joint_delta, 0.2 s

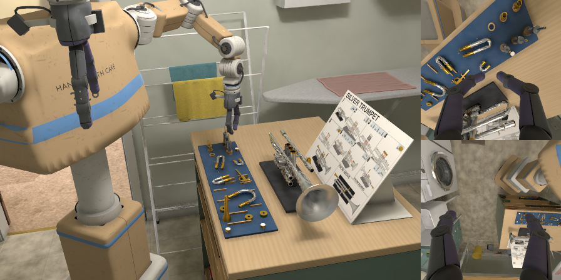R joints 162 27 -124 106 -84 60 28, 296 -258 569, 0 0 -100, -57 82 0, 126, tips 0 -74 146, 0 74 147. L joints 68 93 -103 103 -56 -6 9, 191 560 142, 0 0 -100, -3 100 0, 20, tips 0 19 146, 0 -18 146. Torso joints 719. Base. Camera 728 -716 784, -40 80 -44, 91 42 -6

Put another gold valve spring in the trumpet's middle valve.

R499499499499500499499500 L447557449507605506465499t500499500i500500500 B500500500
